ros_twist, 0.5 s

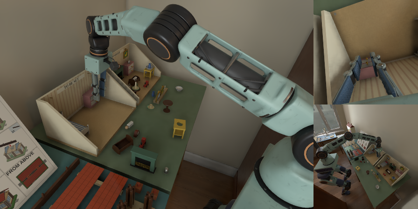R 725 29 76, 7 2 -100, -35 94 -1, 28. Base. Camera 103 436 557, 50 -65 -58, -74 -66 10

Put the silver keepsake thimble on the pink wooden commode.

twist: {linear: {x: -0.064, y: 0.061, z: 0.034}, angular: {x: 0.04, y: -0.08, z: 0.02}}
gripper: {position: 0.019}
cmd_vel: {linear: {x: 0.000, y: 0.000}, angular: {z: 0.000}}
